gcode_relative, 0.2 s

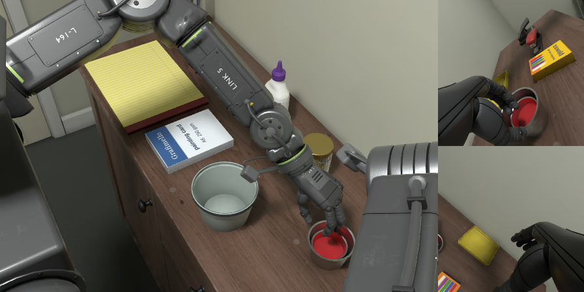R 499 -273 299, 0 0 -100, 100 0 0, 81, tips 13 -10 103, 18 89 104, 3 90 105, -11 90 102, -24 88 86. L 529 -89 69, 7 -16 -98, -34 93 -17, 26, tips 13 -19 105, 20 -57 105, 6 -57 106, -8 -34 53, -18 -33 49. Camera 138 -422 790, 34 59 -73, 87 -50 -1

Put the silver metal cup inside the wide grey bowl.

T2 G91 G1 X-0.6 Y1.0 Z0.0 A-0.2 B0.1 C-0.3 S22.6
T2 M100 (ring) 0.1 0.1 1.8
T2 M100 (little) 0.0 0.4 1.2
